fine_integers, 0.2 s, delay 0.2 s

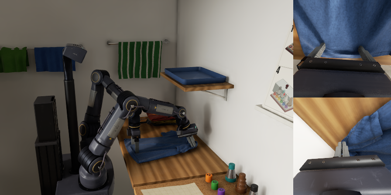R 630 -114 46, 42 0 -91, -77 53 -36, 2. L 313 0 14, 0 0 -100, 0 -100 0, 110. Base. Camera 62 -1448 729, 21 94 -27, 98 -22 -1
63018,-11403,4562,-13334,23997,-2901,235,31314,-38,1443,31403,78,23,10953,0,0,0

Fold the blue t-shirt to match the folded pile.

63374,-10744,4408,-10207,25316,-2262,185,31188,40,1192,31412,67,-52,10958,-16,-3,0
